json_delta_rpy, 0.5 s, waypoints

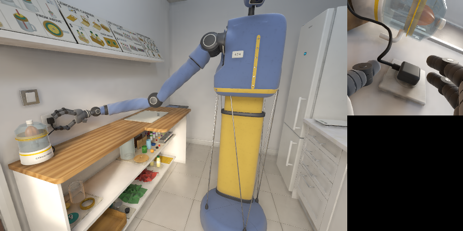R 683 -1101 1018, 97 -21 -7, 13 29 95, 76, tips 0 -52 176, 15 44 178, -15 48 178. Base. Camera 1275 30 1328, -87 -41 -26, -43 90 0

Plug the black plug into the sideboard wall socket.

{"arm": {"position": {"x": -37.9, "y": 55.5, "z": 17.0}, "rotation": {"roll": -0.4, "pitch": -0.1, "yaw": -6.2}, "thumb": {"thumb_x": 0.0, "thumb_y": 2.0, "thumb_z": -0.2}, "index": {"index_x": 0.0, "index_y": 3.5, "index_z": -0.1}, "middle": {"middle_x": 0.0, "middle_y": 0.4, "middle_z": 0.2}}, "base": {"forward": -0.2, "left": 0.2, "turn_left": 0.0}}
